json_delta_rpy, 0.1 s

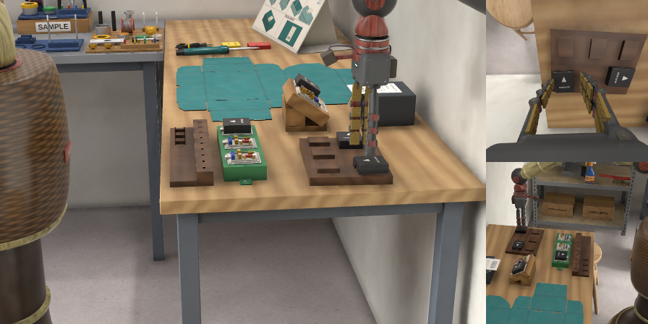R 802 -93 75, -1 1 -100, -11 99 1, 59. Base. Camera 569 -1565 603, 0 93 -36, 100 0 -1

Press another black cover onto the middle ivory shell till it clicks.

{"arm": {"position": {"x": 2.7, "y": -2.8, "z": -0.3}}}
